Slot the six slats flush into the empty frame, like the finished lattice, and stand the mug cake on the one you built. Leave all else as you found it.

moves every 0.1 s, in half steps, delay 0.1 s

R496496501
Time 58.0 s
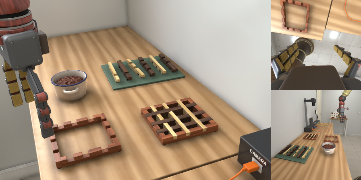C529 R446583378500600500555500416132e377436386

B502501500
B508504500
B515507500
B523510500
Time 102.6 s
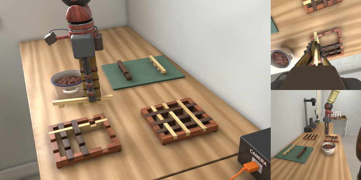C529 R463606434503600501520501402010e408447431

R492544457498476500500
R497538482498490498500
R497524496498496498500
R496512501
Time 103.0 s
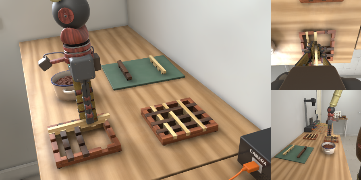C529 R463615425503600501535500406010e413453427

hold
hold
hold
hold
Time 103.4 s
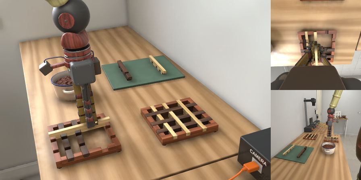C529 R462616425503600501535500406010e413453427

hold
R496498503
hold
R496496503
hold
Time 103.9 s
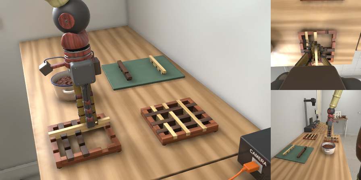C529 R462616426503600501535500406010e413453427

hold
hold
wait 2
R498504500502500500500
R500510500506500501500
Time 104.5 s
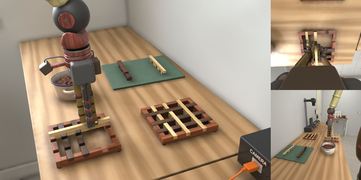C529 R462617426503600501535500406010e414454427

R500514500
R500512500502500498500
R496508501
R494504501
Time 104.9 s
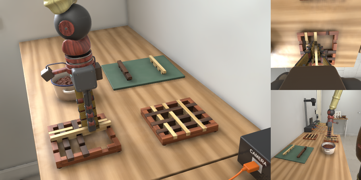C529 R463620426503600503535502406010e415456426

R494502499
R494504499
R496504501500500502500
R498504500
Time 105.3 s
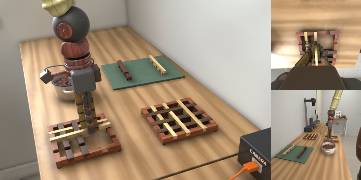C529 R462621426503600503535502406010e416457426

R498504500498500502500
R498504500499500504500
R500504502499500504500
hold
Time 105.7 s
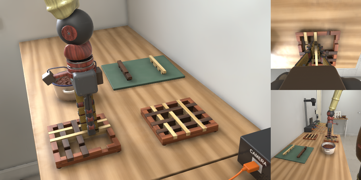C529 R463623426500600503535503406010e418459426

R498498500
hold
hold
hold
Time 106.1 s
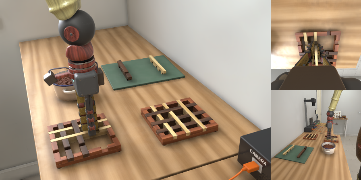C529 R463623426500600503535503406010e418459426

R498496500500500500510
R498496500500500500505
hold
hold
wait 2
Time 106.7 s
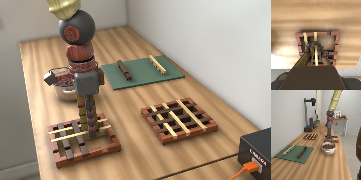C529 R463623426500600503535503406020e418459426

hold
hold
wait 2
R496486501
R496474503
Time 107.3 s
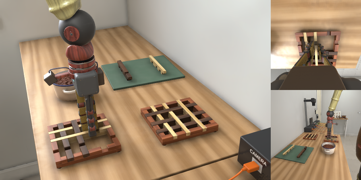C529 R463623426500600503535503406015e418458426

R501462514500494500500
R506456533500484500508
R512462567498468500500
R520472596498454500500
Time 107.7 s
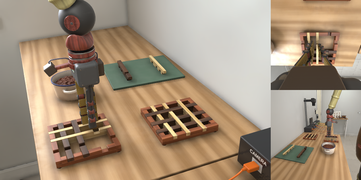C529 R464616431500600502542502409015e415454431

R525484615500448498500
R526492621500444498500
R524496622500442500500
R524496622502442500500
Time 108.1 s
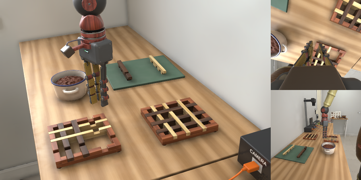C529 R469613455499600500574501432023e416455446

R525496624502442500500
R523498624502442500500
R525498624502442500500
R526498621502444500500
